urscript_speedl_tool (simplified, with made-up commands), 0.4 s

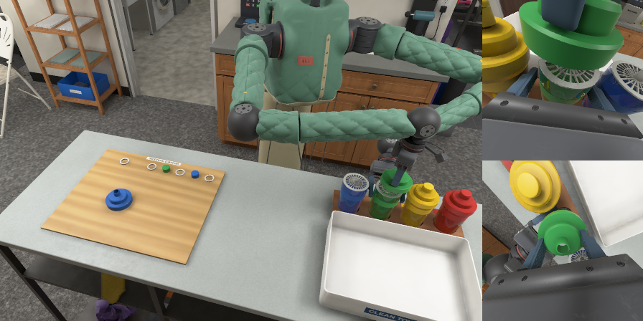R 510 766 773, 0 100 0, -55 0 -84, 65. L 504 870 778, -24 34 -91, -97 0 25, 92. Base. Camera 987, 1 67 74, 100 -1 0

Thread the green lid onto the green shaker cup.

right: speedl(in_tool([0.002, -0.001, 0.006, 0.00, 0.00, 0.00]), a=5)
right: rq_move(127)
left: speedl(in_tool([0.000, 0.001, 0.000, 0.00, 0.00, 0.00]), a=5)
left: rq_move(43)
set_base([0.000, 0.000, 0.000])
